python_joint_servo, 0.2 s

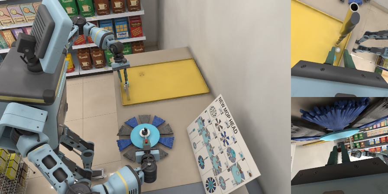R joints 71 49 -72 78 -36 59 -95, 510 -179 70, 0 94 -35, -100 0 0, 12. L joints 116 75 -115 118 -75 53 -42, 403 291 102, 10 -46 -88, -97 -24 2, 27. Torso joints 478. Base. Camera 507 -802 1073, 2 69 -73, 100 -8 -5
right.servo_j([1.240, 0.860, -1.259, 1.359, -0.625, 1.038, -1.654])
right.gripper.move(0.012)
left.servo_j([2.030, 1.315, -2.005, 2.059, -1.309, 0.932, -0.733])
left.gripper.move(0.027)
torso.move(0.478)
base.move(0.000, 0.000, 0.000)

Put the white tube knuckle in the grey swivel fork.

right.servo_j([1.239, 0.858, -1.259, 1.355, -0.624, 1.039, -1.655])
right.gripper.move(0.007)
left.servo_j([1.927, 1.364, -1.987, 2.014, -1.129, 0.802, -0.969])
